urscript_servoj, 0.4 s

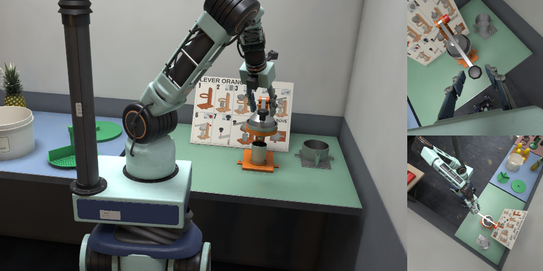R joints 124 36 96 125 126 -39 -152, 385 -315 296, 42 -21 -88, -45 -89 0, 58. Torso joints 396. Base. Camera -994 -190 771, 92 5 -39, 7 -100 4
servoj([2.1609, 0.6207, 1.6725, 2.1818, 2.2063, -0.6862, -2.6519])
rq_move(147)
set_torso([0.396])
set_base([0.000, 0.000, 0.0000])

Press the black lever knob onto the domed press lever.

servoj([2.2483, 0.7708, 1.8872, 2.0375, 2.2364, -0.9848, -2.7410])
set_base([0.000, 0.000, 0.0002])
